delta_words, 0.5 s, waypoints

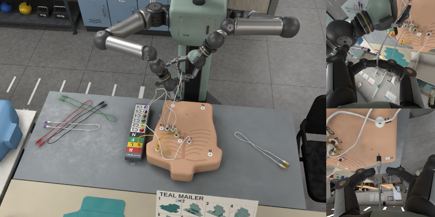R 69 1374 1092, 52 84 -15, 28 1 96, 22, tips 0 -21 129, 23 103 129, 0 19 131, -23 102 129. L 61 1162 1054, -68 68 -27, 69 46 -55, 0, tips 0 2 126, 23 -78 145, 0 -13 127, -23 -77 145. Base. Camera 1571, -2 81 59, 100 2 0

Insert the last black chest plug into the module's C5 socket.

R right 1 tipaway 0 close 15t500507500i500499500m500491500r500500500 L right 0t500492495i500499500m500514493r500500499 B500500500
